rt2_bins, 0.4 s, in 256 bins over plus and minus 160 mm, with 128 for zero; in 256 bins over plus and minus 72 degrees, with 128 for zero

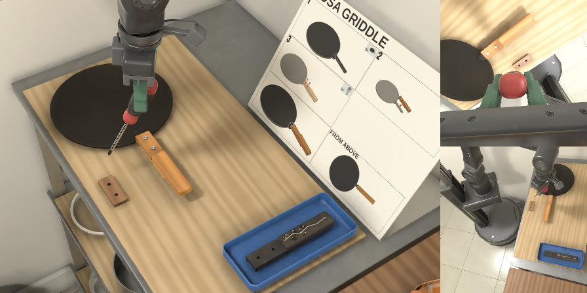R 425 -341 232, -4 7 -100, -86 -51 0, 31. Camera -215 -880 996, 58 35 -73, 52 -86 0

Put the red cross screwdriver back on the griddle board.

0 116 123 121 138 135 154 255
